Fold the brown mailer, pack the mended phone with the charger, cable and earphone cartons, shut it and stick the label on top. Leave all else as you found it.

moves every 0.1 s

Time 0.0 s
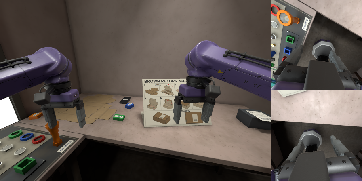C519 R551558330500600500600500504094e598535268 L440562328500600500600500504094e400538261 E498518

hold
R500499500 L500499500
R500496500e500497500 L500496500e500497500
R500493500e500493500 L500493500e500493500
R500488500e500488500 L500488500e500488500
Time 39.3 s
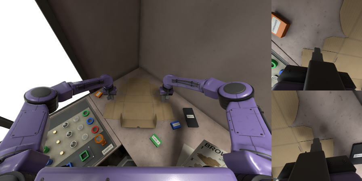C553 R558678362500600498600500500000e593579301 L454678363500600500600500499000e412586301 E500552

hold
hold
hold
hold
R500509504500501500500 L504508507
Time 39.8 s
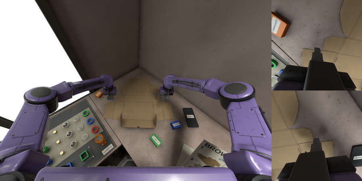C553 R559678363500600500600500500000e593579301 L454678363500600500600500499000e412586300 E500552

R500517509500502500500 L508516514500501500500
R499523509 L510522515
R498522507 L509522512
R495516504 L509516506500501500500
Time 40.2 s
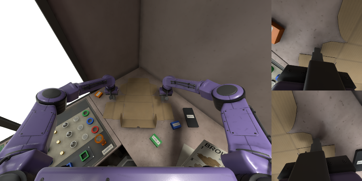C553 R558684365500600500600500498000e589584302 L456684367501600500600499499000e419590302 E500552

R492506501 L509507502
R492494500 L508495500
R493485500 L506484500e497494501
R491476501e506488499 L509476501
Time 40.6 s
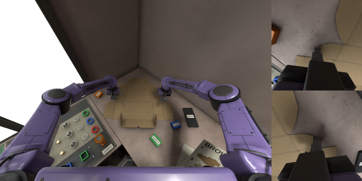C553 R557684366501600500600499498000e588584302 L458684368500600500600500498000e421591303 E500552

R488473500e505484499 L512473500
R486473500e503485500 L515473499
R486479500e501488500 L514479499
R499494500 L501494499
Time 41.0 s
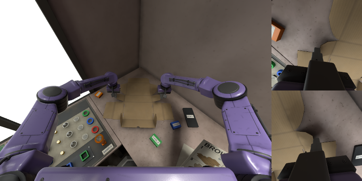C553 R554676366501600500600499498000e589580303 L461676369499600500600501498000e420587304 E500552

R512510500 L487511500
R518527500 L482527500
R514533500 L486533501500500500500
R504523499 L497523500
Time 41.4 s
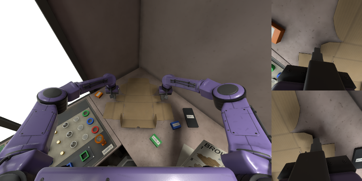C553 R558682366500600500600500498000e589583302 L457682368500600500600500498000e420590302 E500552

R494507500 L506507500
R489488500 L512488499e501496502
R485475500 L514475499e497490502
R481468500500500501500 L519468499500500499500
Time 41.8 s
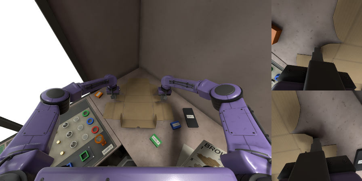C553 R556683366500600500600500498000e588582302 L458683368500600500600500498000e421590303 E500552

R476468500500500502500 L524468499500500497500
R479477500 L521477499
R487488500500500502500
hold
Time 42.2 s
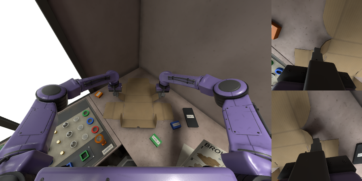C553 R550673366499600500600501498000e588577303 L465673368502600500600498498000e421586304 E500552

hold
hold
L501500500
R497500500500500501500 L503499500500500499500
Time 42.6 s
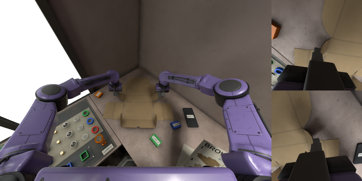C553 R550672366498600500600502498000e588577303 L465672368502600500600498498000e421586304 E500552

R487495500500500506500e504504498 L513495500500500494500e499500500
R475491500500500512500 L525490500500500488500e497502499
R466492501500500517500 L534491500500500484500
R462496501500500519500 L537496499500500482500
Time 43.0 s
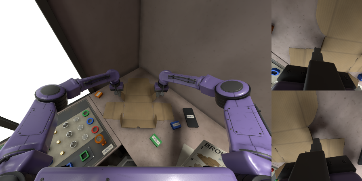C553 R544671366489599500599511498000e589578302 L471671368511599500599489498000e420586303 E500552

R462504501501500519500 L538504499499500480500
R462511501501500519500 L538511499499500480500
R464518501501500517500 L536519499500500483500
R467524501500500513500 L533524499500500488500
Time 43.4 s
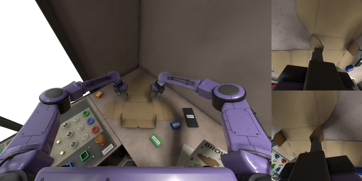C553 R533672367471596501596529498000e589584302 L482672368529596499596471498000e422591303 E500552

R473528500 L527528499500500493500
R479529500 L521529499500500496500
R487524500 L513524500e518519497
R493516500 L507517500
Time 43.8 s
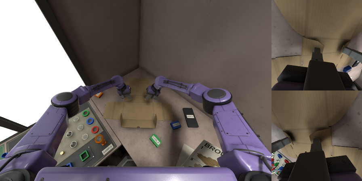C553 R525681367463593500593537498000e583591303 L490681367537593499593463498000e429598303 E500552

R497509500
R499503500e501505497 L501502500
R505491499 L495490500
R512477499500500499500 L487477500500500501500
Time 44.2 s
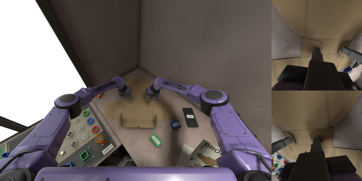C553 R524683367463593501593537498000e583593303 L491683368538593499593462498000e429599302 E500552

R526466500500500494500 L474466501500500506500
R534462498500499489500 L465463499500500512500
R527462493500495483500 L466463495500500516500
R515464489501488481510 L470465491500500519500e484467502
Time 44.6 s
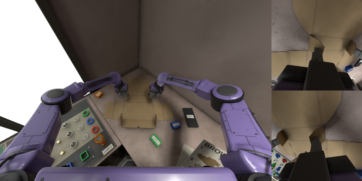C553 R533672366471596501596529500000e589583302 L482672368529596500596471498000e421590303 E500552

R501471486503476482508 L465473483500500520500
R493481484504464486518e492484503 L455482475500500520500
R488489483504456489500e492494503 L446493469500500517500
R485494483504452490539e491498503 L442501466500500514500
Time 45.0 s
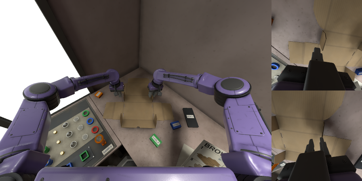C553 R532665361488599498594512531027e587576303 L470665361509600500600491498000e413581302 E500552

R485499483504450491500e491500503 L441510466499500510500
R486503485504450491520e490501504 L443516467
R487510485503449494500e492506502 L445519469
R489518486502450496513e493513502 L449520470
